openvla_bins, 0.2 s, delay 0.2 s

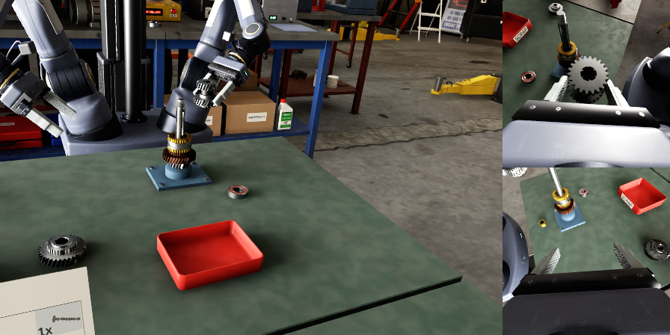R -415 -102 1033, 70 61 38, 10 44 -89, 105. L -118 -193 1269, -60 77 -24, -71 -37 60, 71. Base. Camera 1362, 10 -90 -43

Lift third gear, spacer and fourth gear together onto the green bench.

128 128 128 128 128 128 243 125 162 144 128 128 128 141 128 128 128
